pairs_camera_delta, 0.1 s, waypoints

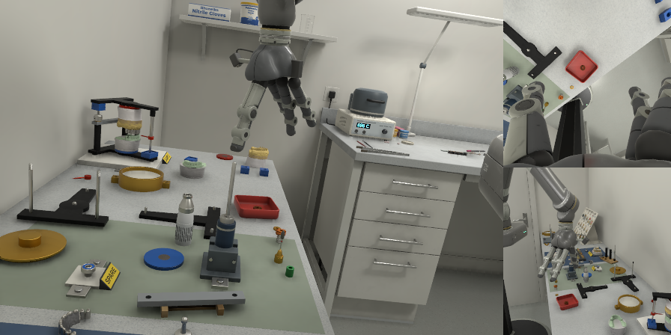R 32 -71 838, -7 94 34, 63 -22 74, 152, tips 0 -91 177, 30 125 157, 0 90 178, -30 124 157. Camera 1181, 13 -96 -26

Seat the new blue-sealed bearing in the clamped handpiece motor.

position x=-9 y=-8 z=-13 grip=-15 thumb thumb_x=+0 thumb_y=+11 thumb_z=-1 index index_x=+0 index_y=+0 index_z=+0 middle middle_x=+0 middle_y=-12 middle_z=-1 ring ring_x=+0 ring_y=-1 ring_z=+0
